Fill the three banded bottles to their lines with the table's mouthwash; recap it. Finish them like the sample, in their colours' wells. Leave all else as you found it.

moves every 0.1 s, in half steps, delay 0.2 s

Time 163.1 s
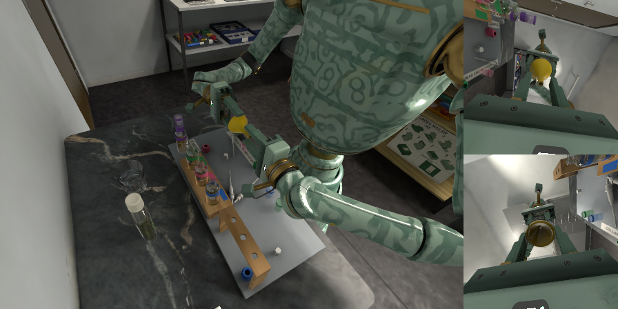C547 R512600369548500412499600500053e527609476 L517599361453503588498400503036e611592288

hold
hold
hold
R500500500500500500525
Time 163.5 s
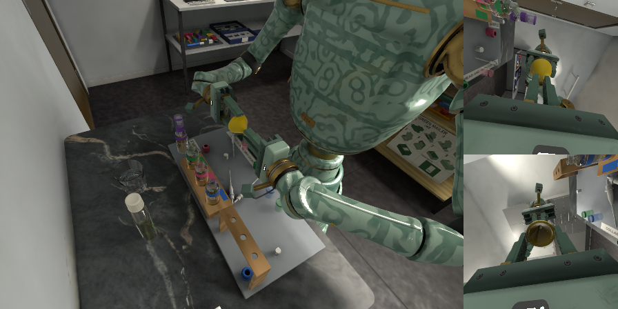C547 R512600369548500412499600500053e527609476 L517599361453503588498400503011e611592288

hold
hold
hold
R495500511
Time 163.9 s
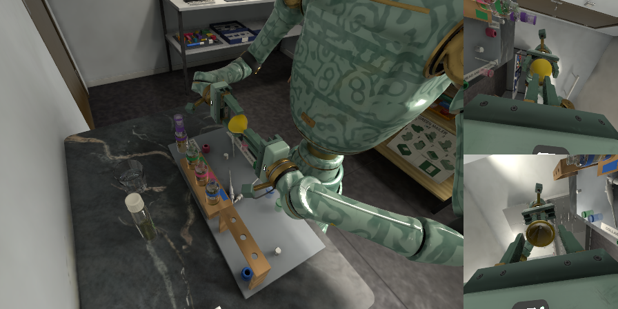C547 R512600369548500412499600500078e527609476 L517599361453503588498400503011e611592288

R487504530
R486510540506500495500 L507500489
R492516535517502488500 L515502470
R499520528526506481500 L520508461492500497500
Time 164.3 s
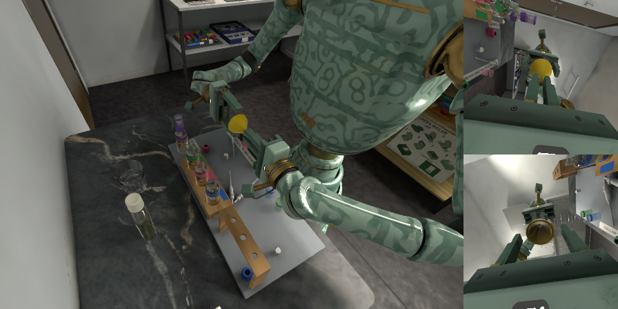C547 R510601373547501412499600500078e527607480 L517599361453503588498400503011e612592288

R503524526528508479500 L516514464479500492500
R501524526528508477460 L511520471470500487500
R501524524530508476460 L507524471466500486500
R501524524530510476460 L509524471464502484500
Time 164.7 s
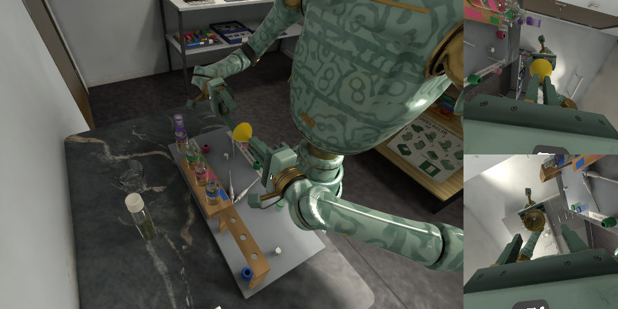C547 R510605379544510411514597518078e526603489 L520602353453514587494401513011e615585283

R503524524528512479487 L509526469464502484500
R503526524526512479500 L509524469464502484500
R503526524526514477500 L509524469464502484500
R501526524526514477500 L509526469464502484500
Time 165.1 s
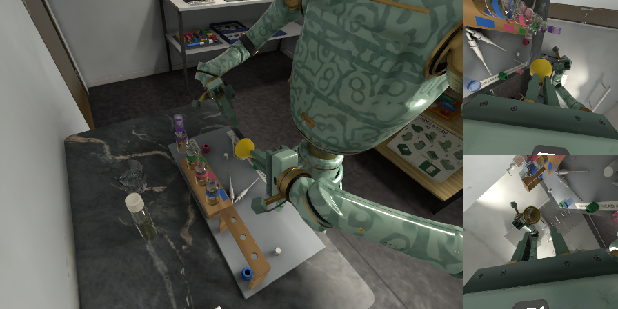C547 R510611384540522411532588536036e525597496 L522607347457541580484409538011e613574277

R503524524526516479500 L510526469466504484500
R503524524526518479500e501476526 L510524469466504484500
R503524524524518477500 L509522469464502484500
R501524524524518477500 L510522469464504484500
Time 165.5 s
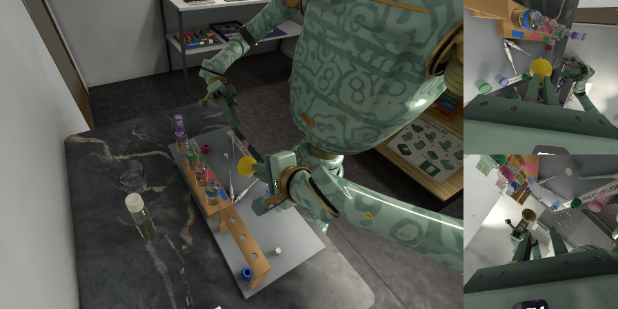C547 R510616389534533412551573546036e524591503 L524613340465565567475424561011e609568274

R501526524524520479500 L510522467466504484500
R501524524522522479500 L510522467466504482500
R503524526522522479500 L510522467464504482500
R501524526522522479500 L510522467464504484500
